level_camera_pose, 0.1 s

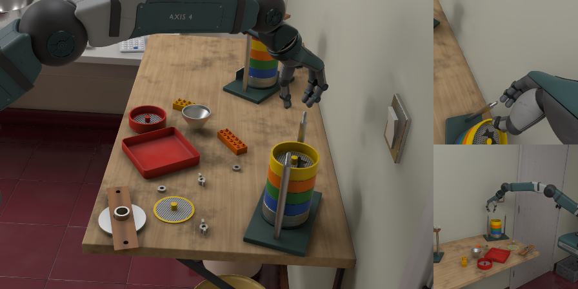R 192 554 1005, -1 100 0, 90 1 43, 30, tips 15 24 124, 21 69 125, 5 69 125. Base. Camera 815, 3 55 83, 100 -5 0
R548638501499600500590501543030t500500500i500500500m500500500 B500500500

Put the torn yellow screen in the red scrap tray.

R553641505500600500590500544030
